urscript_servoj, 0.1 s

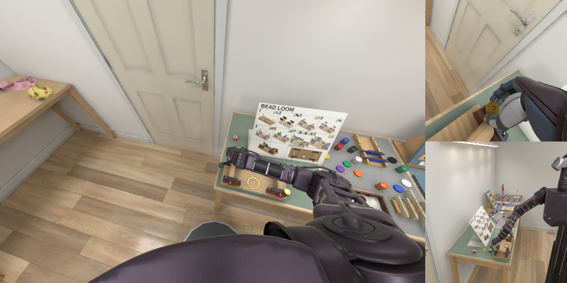R joints 29 43 -66 103 9 -61 69, 454 -148 88, 0 0 -100, 100 -3 0, 23, tips 14 21 104, 20 57 105, 5 56 105, -8 35 47, -18 35 43. Torso joints 836. Base. Head -8 55. Camera 122 -12 747, 57 -8 -82, -14 -99 0
servoj([0.5030, 0.7467, -1.1568, 1.7949, 0.1584, -1.0721, 1.2120])
rq_move(184)
set_thumb([0.014, 0.021, 0.104])
set_index([0.020, 0.057, 0.105])
set_middle([0.005, 0.056, 0.105])
set_ring([-0.008, 0.035, 0.047])
set_little([-0.018, 0.035, 0.043])
set_torso([0.836])
set_base([0.000, 0.000, 0.0000])
set_head([-0.1405, 0.9594])

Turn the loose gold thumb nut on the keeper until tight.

servoj([0.6647, 0.8587, -1.3395, 1.7253, 0.4861, -0.6658, 0.7131])
rq_move(161)
set_thumb([0.013, 0.018, 0.104])
set_index([0.020, 0.060, 0.105])
set_middle([0.005, 0.060, 0.105])
set_ring([-0.008, 0.035, 0.048])
set_base([0.000, 0.000, 0.0002])
set_head([-0.1432, 0.9576])
